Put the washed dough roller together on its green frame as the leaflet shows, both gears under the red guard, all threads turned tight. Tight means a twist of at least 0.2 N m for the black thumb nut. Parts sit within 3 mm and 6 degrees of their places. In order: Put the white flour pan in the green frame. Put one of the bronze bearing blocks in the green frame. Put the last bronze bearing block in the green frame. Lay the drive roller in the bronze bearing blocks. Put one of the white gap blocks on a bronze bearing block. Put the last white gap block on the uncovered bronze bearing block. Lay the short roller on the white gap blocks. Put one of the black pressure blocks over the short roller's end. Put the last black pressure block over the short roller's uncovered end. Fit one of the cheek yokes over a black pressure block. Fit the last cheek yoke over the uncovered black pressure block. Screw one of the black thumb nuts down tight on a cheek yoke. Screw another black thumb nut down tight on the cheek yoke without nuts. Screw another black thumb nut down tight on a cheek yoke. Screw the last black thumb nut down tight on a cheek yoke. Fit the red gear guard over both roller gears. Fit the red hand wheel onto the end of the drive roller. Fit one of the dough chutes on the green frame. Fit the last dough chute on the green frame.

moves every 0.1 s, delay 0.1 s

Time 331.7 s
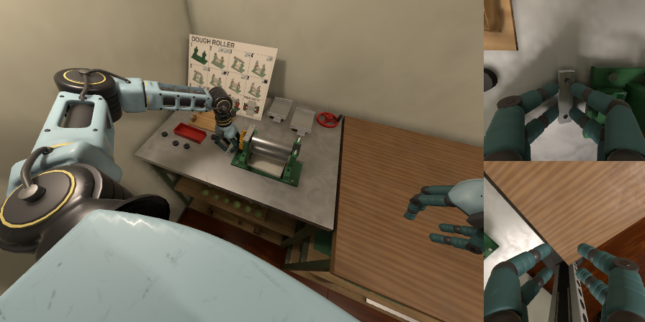C556 R596587270500600500552500414032t519476631i519524631m481524631r481475631e623549200 L487636359509600497593491465015t518516629i519485629m481484629r481515629e420553326 E529556

Lt500503501i500497501m500497501r500504501
Li500496501m500496501
Lt500503501r500504501
Lt500502501i500497501m500497501r500503501
Lt500502501i500498501
Li500498501
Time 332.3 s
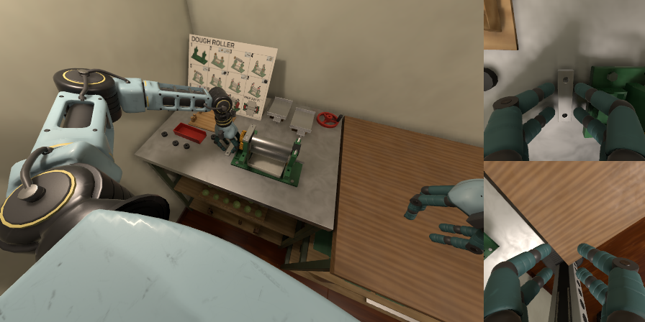C556 R596587270500600500552500414032t519476631i519524631m481524631r481475631e622549200 L487636359509600497593491465024t518520630i519480630m481480630r481520630e420553326 E529556

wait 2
L500493499
L500484499
L500477499500501501500
L499475499
L499479499
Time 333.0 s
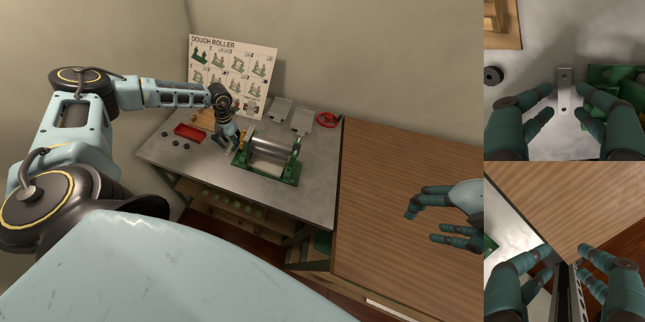C556 R596587270500600500552500414032t519476631i519524631m481524631r481475631e622549200 L487632359508600497593491465028t518522631i519478631m481478631r481522631e419552325 E529556

hold
hold
hold
hold
L500497499t500501500i500499500m500498500r500502500
L500487499t500513500i500487500m500486500r500514500
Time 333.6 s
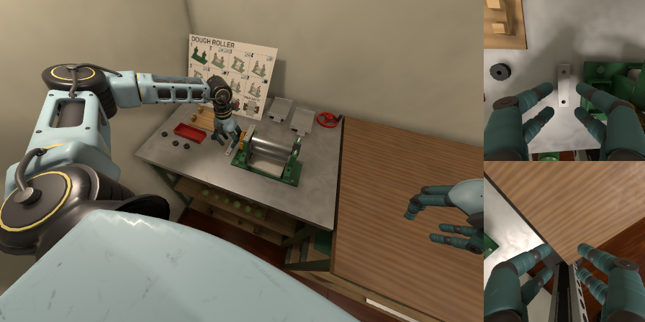C556 R596587270500600500552500414032t519476631i519524631m481524631r481475631e622549200 L487627359508600497593492464028t518522631i519478631m481478631r481522631e418551325 E529556

L500473499t500525500i500475500m500475500r500525500
L500455500t500529500i500470500m500470500r500530500
L499441499r500522500
L500435499500499500500
L499438499500498500500
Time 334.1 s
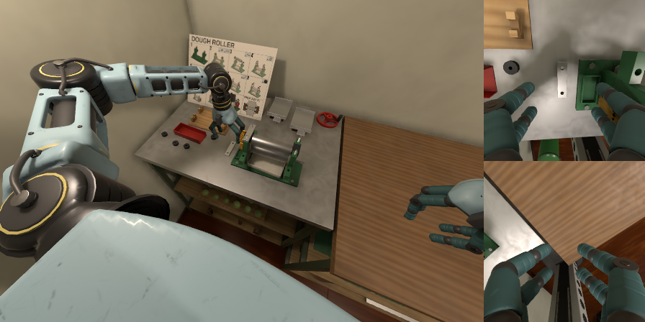C556 R596587270500600500552500414032t519476631i519524631m481524631r481475631e623549200 L487615359508600497593492464083t518551631i519451632m481451632r481549631e417548324 E529556

L499451499499494501500e501484499
L499467499499489501500t500501500
L498481500499480501500
L497491500499472502500
L496497500499464502500
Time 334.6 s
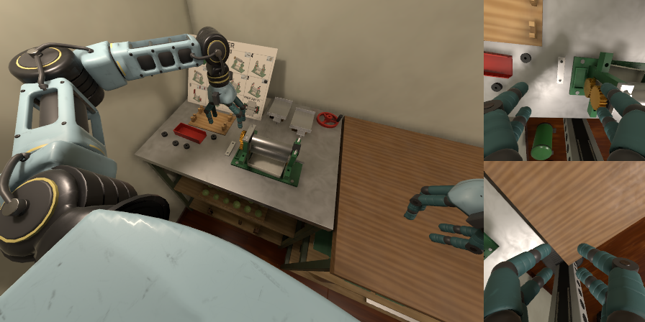C556 R596587270500600500552500414032t519476631i519524631m481524631r481475631e622549200 L487597359508600498596492474092t518554631i519446631m481446631r481554631e416543323 E529556

L496501500499459503500
L496508501499457502500
L496517501499458502500
L496529501499457502500
L495540500499456503500e504507503
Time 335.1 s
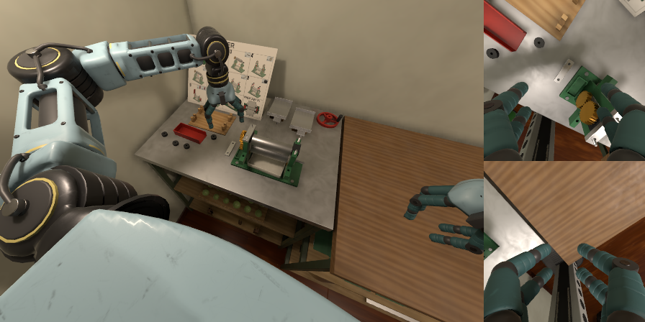C556 R596587270500600500552500414032t519476631i519524631m481524631r481475631e622549200 L486599360506600500596495527092t518554631i519446631m481446631r481554631e415543323 E529556

L495546501499454503500e506507504
L495549501499454503500
L495547501500457502500
L496542500500461502500
L497534500500469501500
